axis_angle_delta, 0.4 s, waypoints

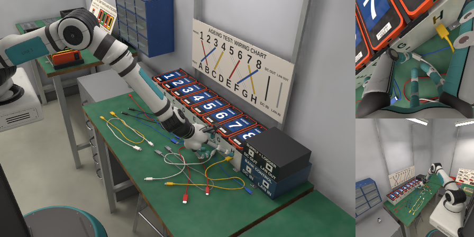R 695 -367 48, 65 1 -76, -76 -1 -65, 30, tips 0 -23 146, 113 -37 129, 13 18 146, -13 18 147, -113 -37 129. Base. Camera 89 -1151 861, 42 71 -57, 86 -52 -1

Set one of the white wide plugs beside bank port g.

position: 0.3 -0.8 -0.6; rotation: -0.10 0.51 0.85 1.5; gripper: 3.1; thumb: 0.0 0.0 0.0; index: -0.1 0.0 0.1; middle: 0.1 0.1 0.0; ring: -0.1 0.1 0.0; little: 0.0 0.0 0.0
base: 0.0 0.0 0.0
